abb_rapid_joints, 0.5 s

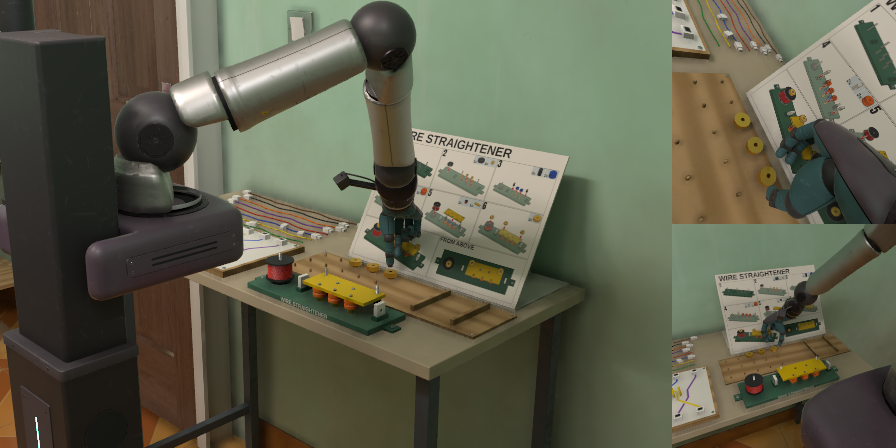R joints 35 68 41 93 -63 7 3, 611 36 48, 0 0 -100, 82 58 0, 36, tips 15 21 125, 24 72 125, 6 72 125, -10 40 65, -21 39 59. Torso joints 767. Base. Camera -634 -1068 632, 67 68 -30, 71 -70 0
MoveAbsJ [34.6,68.1,41.3,92.8,-63.2,7.5,2.5], vmax, fine, tool0;
g_MoveTo 36.1;
Set_thumb [15.0,20.9,124.6];
Set_index [23.7,72.0,125.2];
Set_middle [6.1,72.0,124.9];
Set_ring [-10.0,39.7,65.5];
Set_little [-21.3,39.0,59.3];
Set_torso [767.4];
Set_base [0.0,0.0,0.0];

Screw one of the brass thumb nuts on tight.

MoveAbsJ [32.7,69.3,38.4,92.0,-63.6,5.0,3.4], vmax, fine, tool0;
g_MoveTo 36.3;
Set_thumb [15.1,21.5,124.9];
Set_index [23.7,72.2,125.2];
Set_middle [6.0,72.2,124.9];
Set_ring [-10.1,39.4,64.9];
Set_little [-21.0,39.1,59.3];
Set_base [0.1,0.0,0.0];
